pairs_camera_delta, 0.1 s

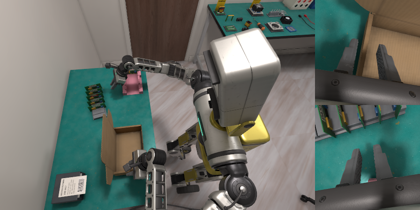R -281 -120 982, -58 54 61, -27 -84 48, 21. L -130 294 719, -60 47 64, -14 -85 50, 32. Base. Camera 894, 4 -51 -86

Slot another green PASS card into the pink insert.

R: position x=-28 y=+42 z=-24 rotation rx=+0.1 ry=-1.0 rz=-1.7 | L: position x=+0 y=+0 z=+0 rotation rx=+0.0 ry=+0.0 rz=+0.0 | base forward=+0 left=+0 turn_left=+0.0
